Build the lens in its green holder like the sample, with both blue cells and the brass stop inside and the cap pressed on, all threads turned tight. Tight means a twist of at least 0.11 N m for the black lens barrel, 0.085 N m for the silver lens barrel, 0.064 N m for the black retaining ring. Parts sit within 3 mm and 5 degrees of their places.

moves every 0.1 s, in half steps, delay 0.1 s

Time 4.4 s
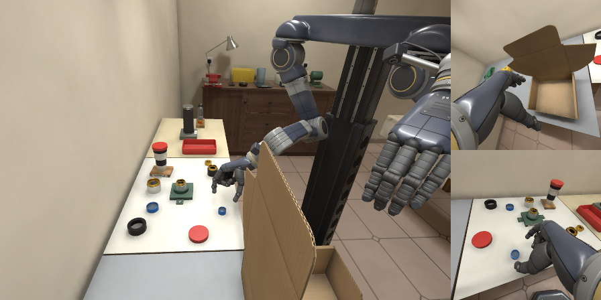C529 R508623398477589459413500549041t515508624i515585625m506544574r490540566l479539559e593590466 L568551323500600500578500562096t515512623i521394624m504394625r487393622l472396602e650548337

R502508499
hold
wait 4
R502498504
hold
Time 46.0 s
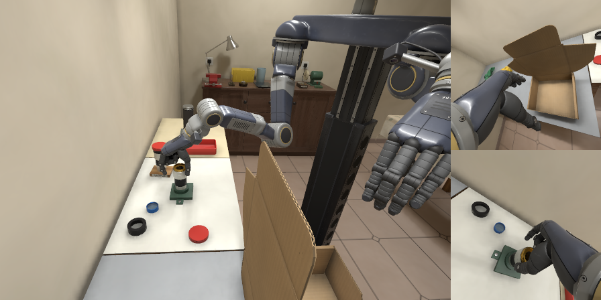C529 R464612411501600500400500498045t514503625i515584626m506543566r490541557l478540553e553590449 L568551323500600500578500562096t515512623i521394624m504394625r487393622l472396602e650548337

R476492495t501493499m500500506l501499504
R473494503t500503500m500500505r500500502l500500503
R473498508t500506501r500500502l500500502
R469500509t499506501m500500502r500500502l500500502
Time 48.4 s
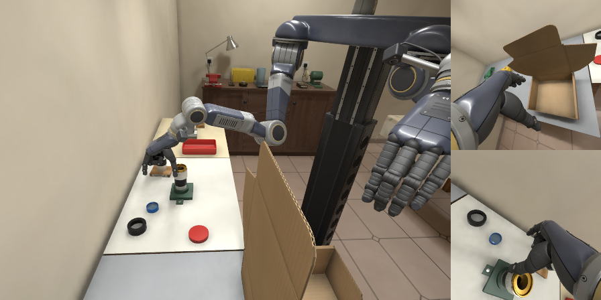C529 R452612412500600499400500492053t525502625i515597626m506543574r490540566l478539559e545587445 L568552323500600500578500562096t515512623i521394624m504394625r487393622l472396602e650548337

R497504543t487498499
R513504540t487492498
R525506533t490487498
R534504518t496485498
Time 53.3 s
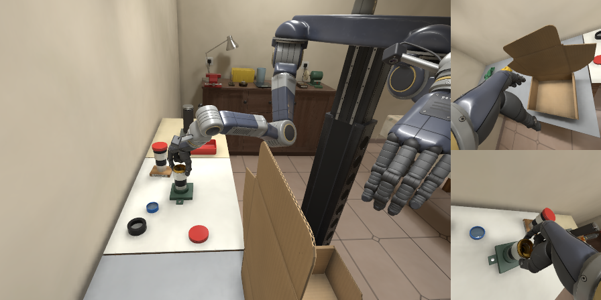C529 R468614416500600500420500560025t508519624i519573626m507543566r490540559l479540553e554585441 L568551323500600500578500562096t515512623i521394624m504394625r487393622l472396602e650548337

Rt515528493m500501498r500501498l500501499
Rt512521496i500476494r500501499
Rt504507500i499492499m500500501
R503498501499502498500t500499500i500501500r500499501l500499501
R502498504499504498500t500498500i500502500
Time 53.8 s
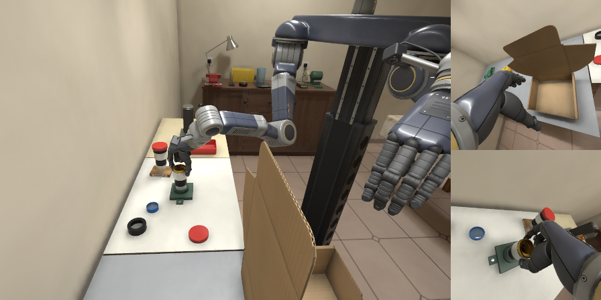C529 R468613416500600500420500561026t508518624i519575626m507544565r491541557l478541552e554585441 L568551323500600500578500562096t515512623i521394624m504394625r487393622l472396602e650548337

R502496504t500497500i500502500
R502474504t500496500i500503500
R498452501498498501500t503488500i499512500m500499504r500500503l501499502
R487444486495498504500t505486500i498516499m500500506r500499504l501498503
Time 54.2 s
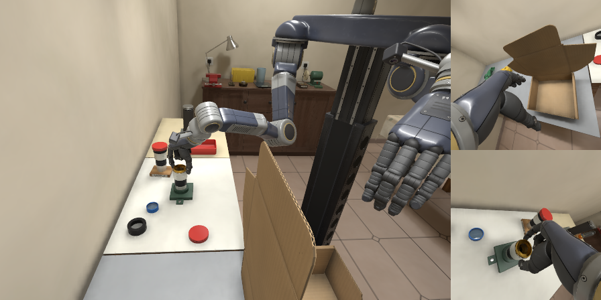C529 R469609416500600500421500561032t508514624i519579626m507544565r491540558l478540553e553584440 L568551323500600500578500562096t515512623i521394624m504394625r487393622l472396602e650548337

R474446470490500507500t505490500i497510499m500500506l500499505
R457466451485500511500t504495500m500501505r499501504l500500504
R446492436484500514500t502499500r499501504
R449532439485502511500m500500502l500500502
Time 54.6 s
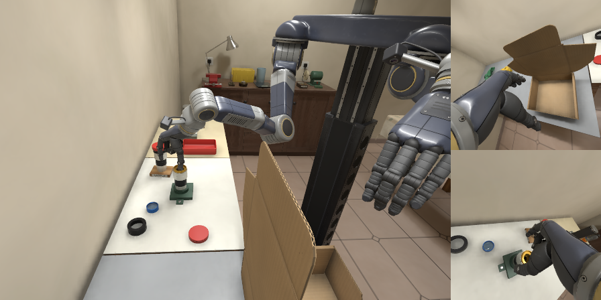C529 R461600407494599492421500561051t514502624i516592625m507544573r490540563l478539558e549579435 L568551323500600500578500562096t515512623i521394624m504394625r487393622l472396602e650548337

R459564452486500508500i499500500r500500502
R473576468490500507500
R484576479493500505500
R490572487
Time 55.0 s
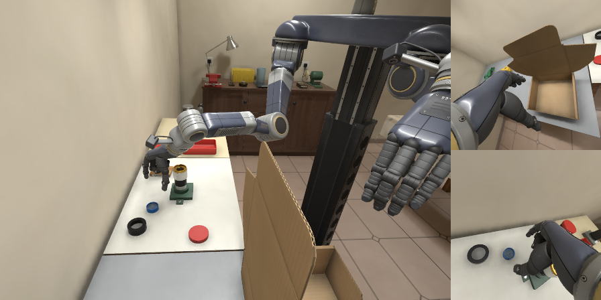C529 R452614397488598484421500562050t514502624i515592625m507543574r490540566l478539559e544577434 L568551323500600500578500562096t515512623i521394624m504394625r487393622l472396602e650548337

R495562493496500502500e493502505
R497548497
R499536498
R498520501
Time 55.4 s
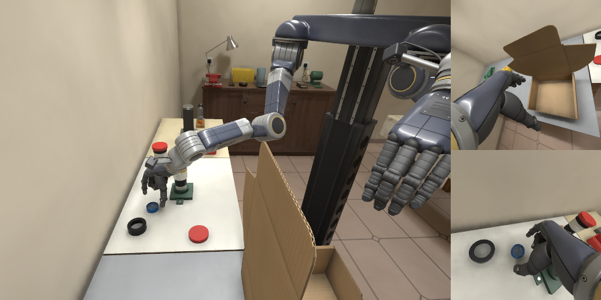C529 R451627394487598482421501562050t514502624i515592625m507543574r490540566l478539559e542577436 L568551323500600500578500562096t515512623i521394624m504394625r487393622l472396602e650548337

hold
hold
R502498504
R502500504t500505500i500495500
R501510502t500513500i500487500
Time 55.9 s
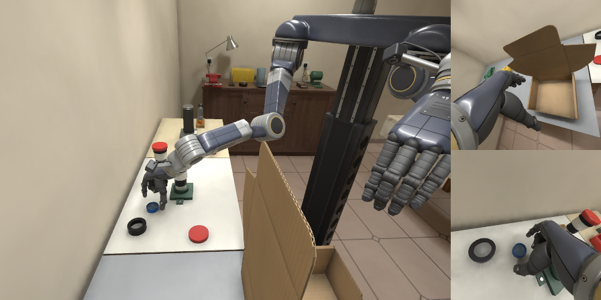C529 R450628394487598482421501562050t514502624i515591625m507543574r490540566l478539559e541578436 L568551323500600500578500562096t515512623i521394624m504394625r487393622l472396602e650548337

R498520501t500513500i500488500
R496520500501500502500t500512500i500488500
R497516499t500510500i500488500
R500508500500500500500t500509500i500488500
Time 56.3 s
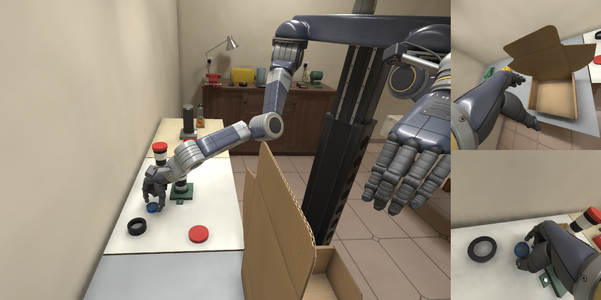C529 R450632394486598483421500562027t514517624i515576625m507543574r490540566l478539559e540577436 L568551323500600500578500562096t515512623i521394624m504394625r487393622l472396602e650548337

Rt500508500i500495500
Rt501499500l501500500
Rt501503499i501494498m500500499r500500499l501500499
R500496504t501506498i502490497m500500497r500500497l501500497
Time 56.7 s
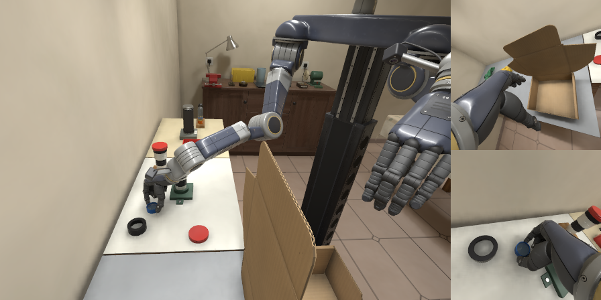C529 R450633394487598483421500562022t515520624i515570625m507543574r490540565l479539559e539577436 L568551323500600500578500562096t515512623i521394624m504394625r487393622l472396602e650548337

R500478504t500508498i501492498
R502456505t501511498i501492499m500500497r500500497l501500497
R507434510498498501500m500500497r500500497
R511420515496496502500t501510499m500500497l501501498
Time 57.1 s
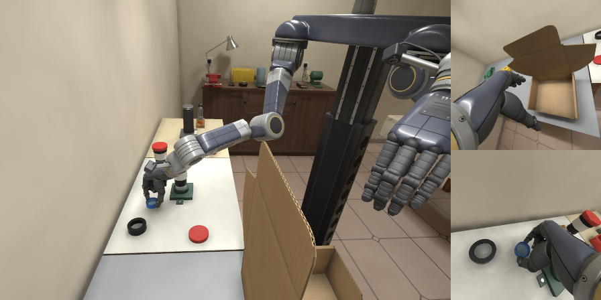C529 R450626394486598483421500561020t515521624i515569625m507543570r490540562l479539556e541577436 L568551323500600500578500562096t515512623i521394624m504394625r487393622l472396602e650548337

R518410525495496504500t501509499i501490498m500500497r500500497l500500498
R527408536495494504500e538514503
R536416547493492503500m500500497r500501497l500500498
R542428556492492506500
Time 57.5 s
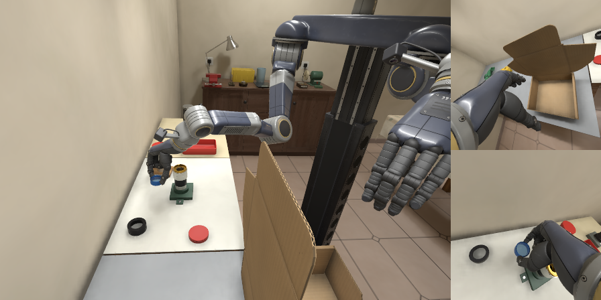C529 R455607400484596478418500558020t515521624i515569625m507543567r490540559l479539554e548580436 L568551323500600500578500562096t515512623i521394624m504394625r487393622l472396602e650548337

R544448561490492507500m500500497l500501498
R545470563489490505500
R539496555491492504500m500501498r500501499l500501499
R531518545493494505500
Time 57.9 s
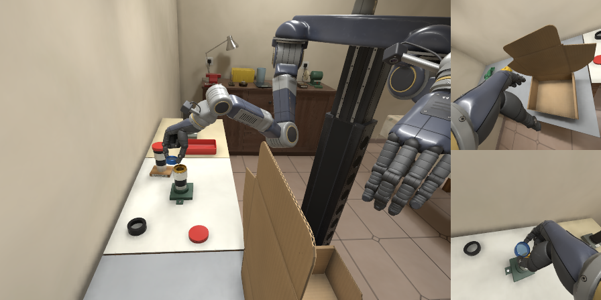C529 R465597412482593469415500552020t515521624i515569625m507544563r490541557l478540551e557588445 L568551323500600500578500562096t515512623i521394624m504394625r487393622l472396602e650548337

R519530529495494504500
R508530514m500501500r499501499l500501500
R502518505
R502506504
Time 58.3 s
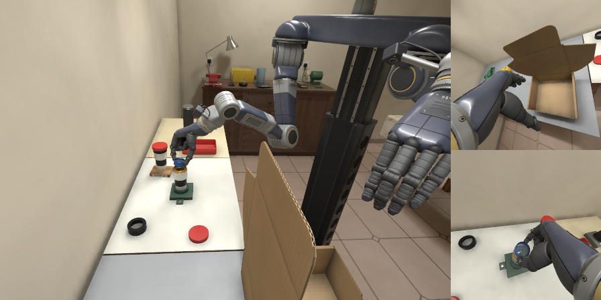C529 R469603417481592466413500549021t515521624i515569625m507545563r490542556l478541551e561594456 L568551323500600500578500562096t515512623i521394624m504394625r487393622l472396602e650548337

hold
hold
R500508504496500502500
R499514507493500503500
R498514505
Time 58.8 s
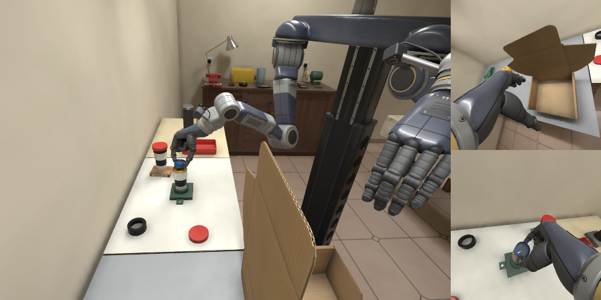C529 R469605417480591465413500549021t515521624i515569625m507545563r490542556l478542551e562596459 L568551323500600500578500562096t515512623i521394624m504394625r487393622l472396602e650548337

R500510504
R502504504504500498500
R502502505511500495500
R500502500520500491500
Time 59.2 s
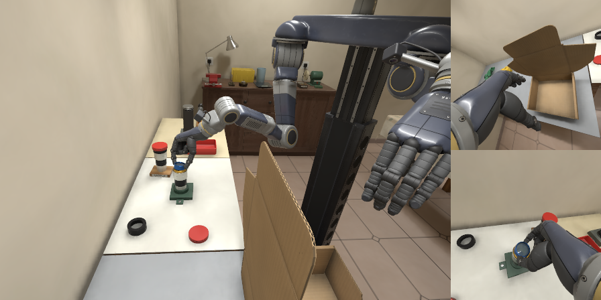C529 R469607417480592466413500549021t515521624i515569625m507545563r490542556l478542551e562596459 L568551323500600500578500562096t515512623i521394624m504394625r487393622l472396602e650548337

R498504495525500487500
R497502497518500490500
hold
hold
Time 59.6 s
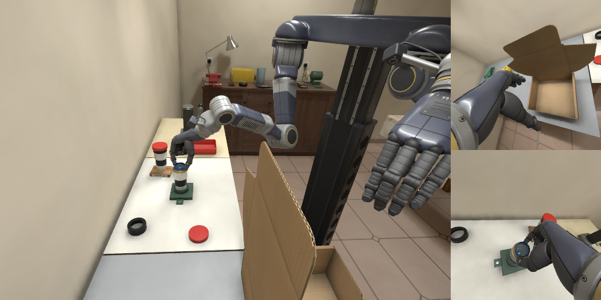C529 R468608417487597479413499549021t515521624i515569625m507545563r490542556l478542551e559593452 L568552323500600500578500562096t515512623i521394624m504394625r487393622l472396602e650548337

R502498504
Rt499507499i501493499
Rt500502500i500498500
Rt500499500i500501500
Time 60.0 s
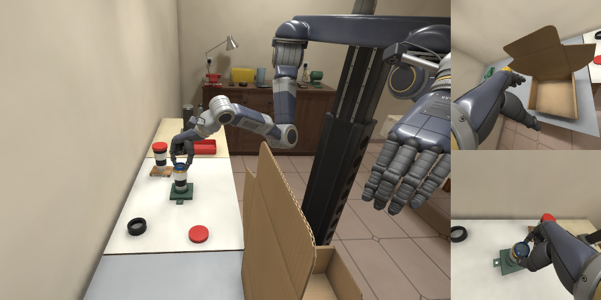C529 R469607417487597479413499549021t515521624i515569625m507545563r490542556l478542551e559592452 L568551323500600500578500562096t515512623i521394624m504394625r487393622l472396602e650548337

Rt501498500i500502500
R501496502t500497500i500503500
R500474504t500496500i500504500
R497456499500496500500t500489500i500512500m500499505r500500503l501498502
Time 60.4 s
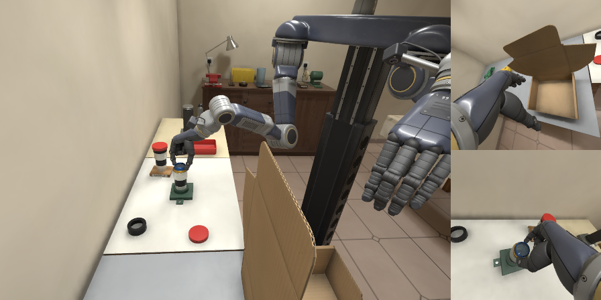C529 R469607417487597479413499549025t515519624i515572626m507545563r490542556l478542551e559592452 L568551323500600500578500562096t515512623i521394624m504394625r487393622l472396602e650548337

R488470477504478498500t500482500i500519500m500498507r500499504l501497503
R473496453507458497500t500480500i500522500m500498507r500498507l501498505e478480470
R460522428509444496500t500487499m500500506r500500504
R452538412512434497500r500500503
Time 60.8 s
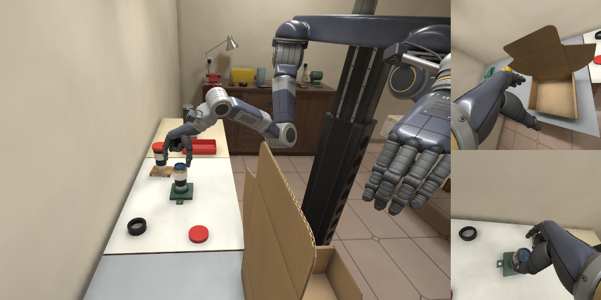C529 R466602412492598480406499534052t515501625i515592626m507543569r490541560l479539554e556589446 L568551323500600500578500562096t515512623i521394624m504394625r487393622l472396602e650548337

R449548404513430501500t500499500m500500503r500500502l500500502
R450552402512432501500r500500502
R455552408511438504500r500500502l500500502
R460550419509442505500
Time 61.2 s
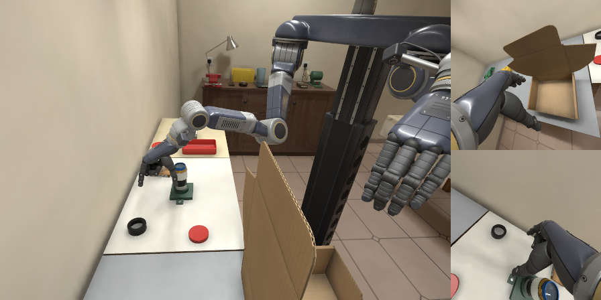C529 R453613388503600491403500477060t515495624i515599626m507543574r490541564l478539558e540580439 L568551323500600500578500562096t515512623i521394624m504394625r487393622l472396602e650548337

R468546431509448505500r500499501l501500501
R473540444507456506500
R482534460502466505500r500499501
R490528476502476504500
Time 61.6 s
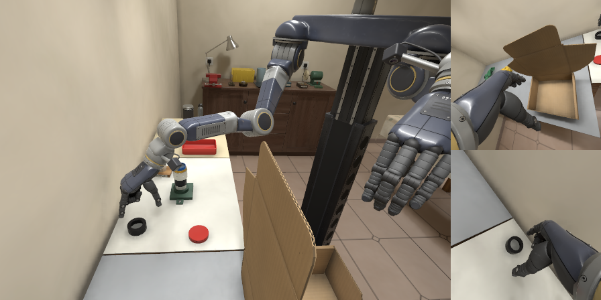C529 R446623374501600499417501444060t515496625i515599626m507543574r490540566l479539559e528572437 L568551323500600500578500562096t515512623i521394624m504394625r487393622l472396602e650548337

R496516491501488502500
R500504500498496501500
hold
hold
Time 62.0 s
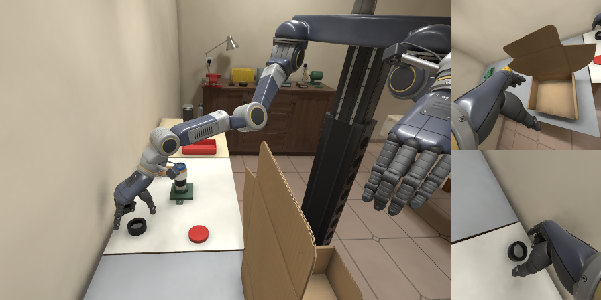C529 R444626372500600500422500437060t515496625i515599626m507543574r490540566l479539559e525570437 L568551323500600500578500562096t515512623i521394624m504394625r487393622l472396602e650548337

hold
R501498502
R501506502t500508500i500493500
R501520502t500511500i500489500
R502528504t500510499i500491499
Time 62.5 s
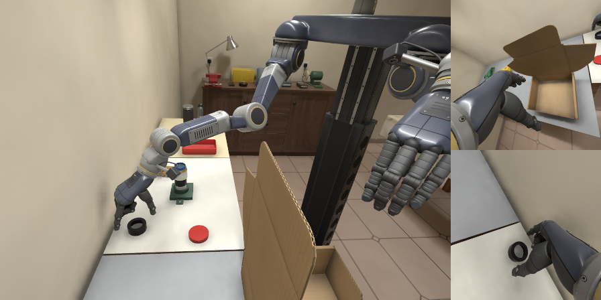C529 R444627372500600499422500437057t515498625i515596626m507543574r490540566l479539559e525570437 L568551323500600500578500562096t515512623i521394624m504394625r487393622l472396602e650548337

R502526504t500510499i500491499
R502518504t500511500i500490500
R502506504500500500500t500512500i500488500
Rt500502500i500498500
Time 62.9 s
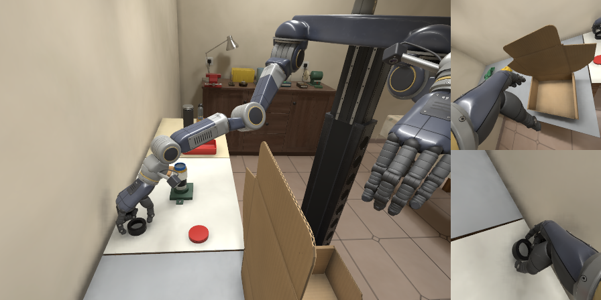C529 R445633372500600499422500437036t515512624i515582625m507543574r490540566l479539559e524570438 L568551323500600500578500562096t515512623i521394624m504394625r487393622l472396602e650548337

Rt501505500i501495500m500500499r500500498l500501499
Rt501509499i502490499m500500497r500500497l500500497
R501484506t500510499r500500497
R505460511t500512498i501488498m500500497r500500497l501501497
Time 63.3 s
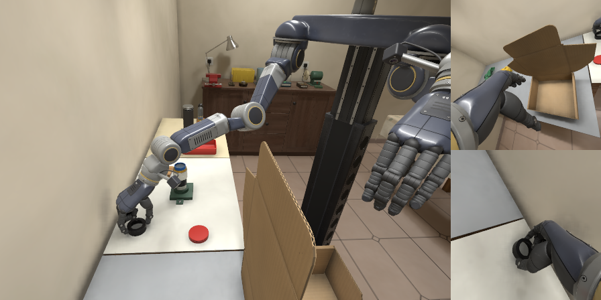C529 R445633372500600500422500437030t515516624i516578626m507543572r490540564l479539557e524570438 L568551323500600500578500562096t515512623i521394624m504394625r487393622l472396602e650548337

R512438523t500512498m500500497r500500497
R520422541m500500497r500500497l501501498e540524498
R528416560m500500497r500500497l500500498
R537418573
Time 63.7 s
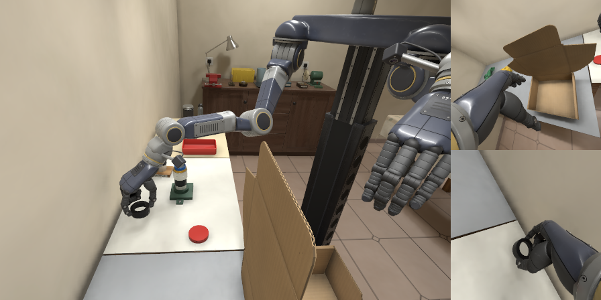C529 R449616380500600499422499437029t515516624i516577625m507543568r490540560l479540554e534576438 L568551323500600500578500562096t515512623i521394624m504394625r487393622l472396602e650548337

R541424584m500500497r500501497l500500498
R544432590
R545444592
R546456589t501512499m500501498r500501499l500501499
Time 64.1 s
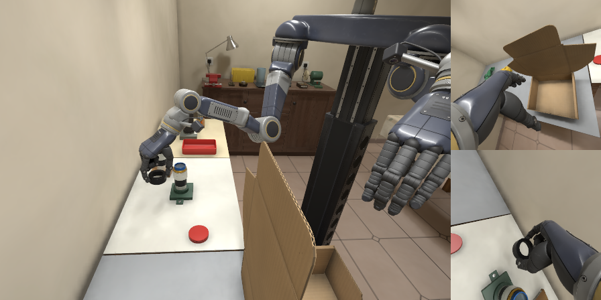C529 R458602396499600499422499437029t515516624i516577625m507543565r490541557l479540552e540583442 L568551323500600500578500562096t515512623i521394624m504394625r487393622l472396602e650548337

R541470583
R537486573e521520523
R528506558m500501499r500501499l500501499
R519524538
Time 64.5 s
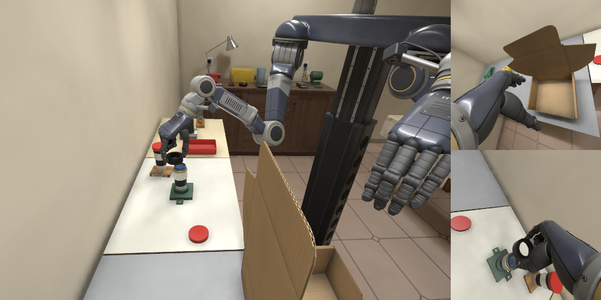C529 R467597412500600499422499437030t515516624i516577625m507544563r490541557l478541551e545589449 L568551323500600500578500562096t515512623i521394624m504394625r487393622l472396602e650548337

R509524520
R501512508
R500502504
hold
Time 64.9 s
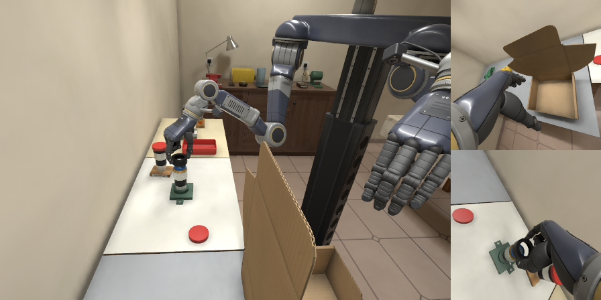C529 R468601416500600500423500437030t515516625i516577625m507545563r490542556l478542551e548592453 L568551323500600500578500562096t515512623i521394624m504394625r487393622l472396602e650548337

hold
R501514502
R503528501
R503526503
R502516504
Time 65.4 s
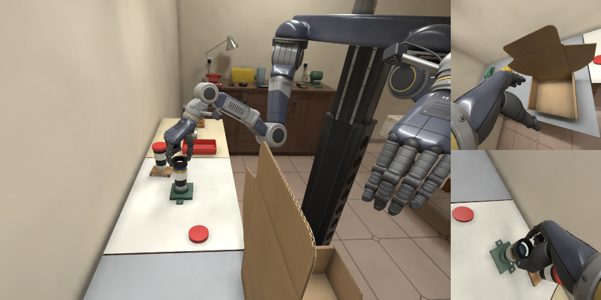C529 R469604416500600500423500437030t515516625i516577625m507545563r490542556l478542551e549593455 L568551323500600500578500562096t515512623i521394624m504394625r487393622l472396602e650548337

R499510503
R499506503500508500500t502512498r499501500
R502504504500546500500
R502502504500584500500
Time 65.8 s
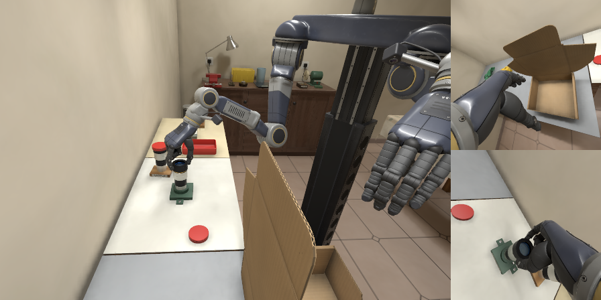C529 R469607416500600500421500439030t515516624i515577625m507545563r490542556l478542551e551593456 L568551323500600500578500562096t515512623i521394624m504394625r487393622l472396602e650548337

R501502502500600500500
R501500502502596499500
R501500502503560501500
R501500502501522502500
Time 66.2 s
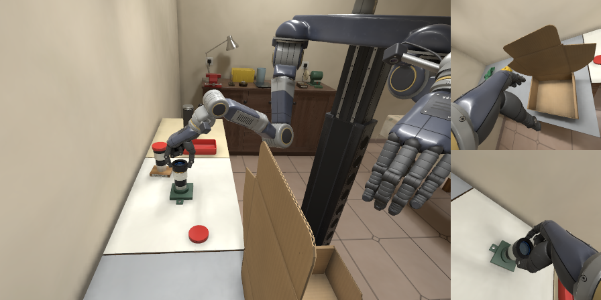C529 R469607416501600499400501503029t516517624i515578625m507545563r490543556l478542551e555591451 L568551323500600500578500562096t515512623i521394624m504394625r487393622l472396602e650548337

hold
hold
hold
hold
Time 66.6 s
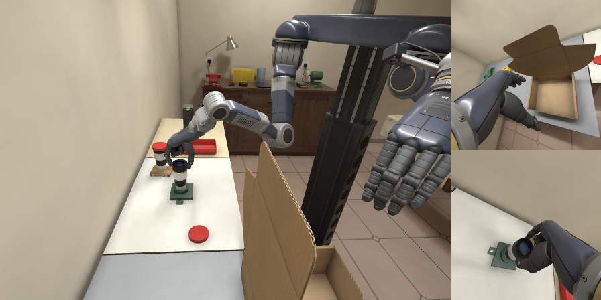C529 R469607416500600500401500512029t516517624i515578625m507545563r490543556l478542551e555591450 L568551323500600500578500562096t515512623i521394624m504394625r487393622l472396602e650548337

Rt500505499i500494499
Rt501500500i500499500
Rt500498500i500501500
R500500500t500497500i500503500
R490502487500490500500t500496500i500504500
R478502475500478500500t500492500i500507500m500499503r500499502l500499501e487488481
R472500471500474500500t499484500i500514500m500499507r500500504l501498505
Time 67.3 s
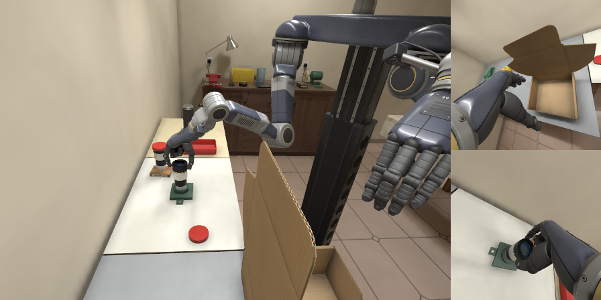C529 R467607414500600500400500506037t516512624i515583625m507545563r490543556l478542551e554590448 L568551323500600500578500562096t515512623i521394624m504394625r487393622l472396602e650548337

R472500471500476500500t499482499i500513500m500498507r500499504l500499504
R473496483500484500500t499487500m500500506r501497504l501498504
R474494496t500496500m500500505r500498504l501499504
R472494506t500502500r500499505l501499504
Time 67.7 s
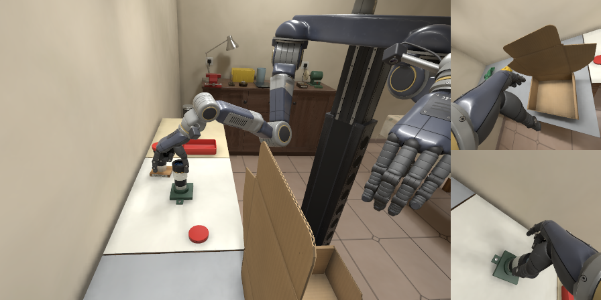C529 R461607408500600501400501492061t515494624i515596625m507543570r490541561l478540555e550587445 L568551323500600500578500562096t515512623i521394624m504394625r487393622l472396602e650548337

R470496511t500503500
R468498516t497504500
R466500522t494504501l500500501
R472500530t491503500
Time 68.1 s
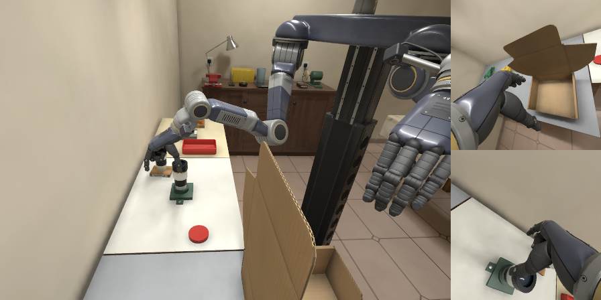C529 R454607409500600500400500492059t523496624i515597625m507543574r490540566l479539559e545585443 L568552322500600501578500562096t515512623i521394624m504394625r487393622l472396602e650548337

R481502541t488501500
R495504548t485497499
R511504545t486491498
R526504534t491487498
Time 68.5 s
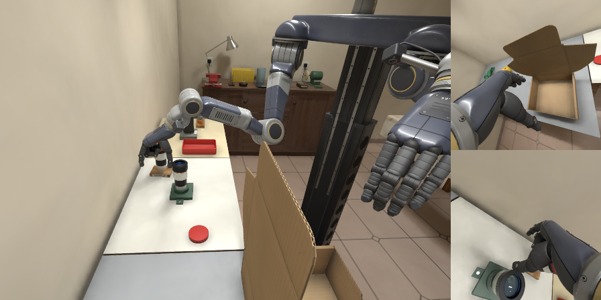C529 R450606416500600500400500493048t516508626i515597625m507544574r490540566l478539560e544585444 L568551323500600500578500562096t515512623i521394624m504394625r487393622l472396602e650548337

R536502521t498486498
R538500507t502489498
R535500495t506492499
R530500483t508496500
